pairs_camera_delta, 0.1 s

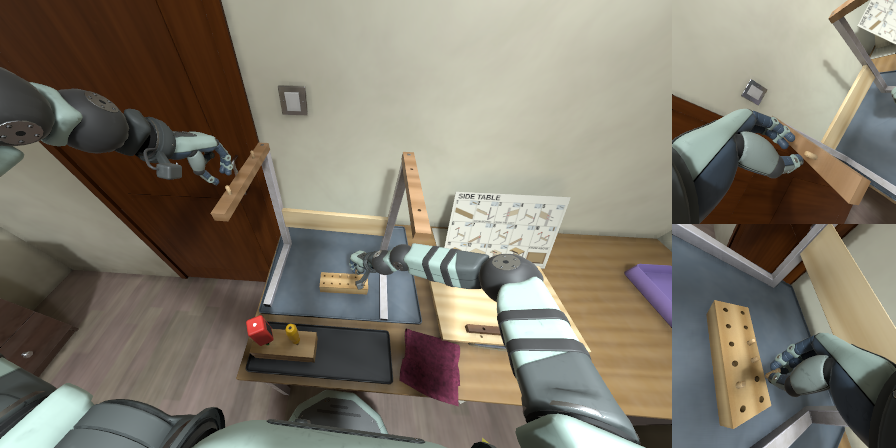R 76 170 817, 0 67 75, -54 -63 56, 0, tips 13 32 104, 20 46 105, 5 44 105, -8 34 53. L -241 -102 463, 4 53 85, -41 78 -47, 18, tips 13 -24 105, 20 -55 105, 5 -55 105, -8 -34 55. Base. Head 6 48. Camera 821, 0 -67 -74

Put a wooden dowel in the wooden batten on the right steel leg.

R: position x=-1 y=-3 z=-3 rotation rx=-0.1 ry=+0.1 rz=+0.0 grip=-1 thumb thumb_x=+0 thumb_y=+3 thumb_z=+0 index index_x=-1 index_y=-1 index_z=+0 middle middle_x=+0 middle_y=+1 middle_z=+0 ring ring_x=+0 ring_y=+0 ring_z=+0 | L: position x=+0 y=+0 z=+0 grip=+1 thumb thumb_x=+0 thumb_y=+1 thumb_z=+0 index index_x=+0 index_y=-1 index_z=-1 middle middle_x=+0 middle_y=+0 middle_z=+0 ring ring_x=+0 ring_y=+0 ring_z=+0 | base forward=+0 left=+0 turn_left=+0.0
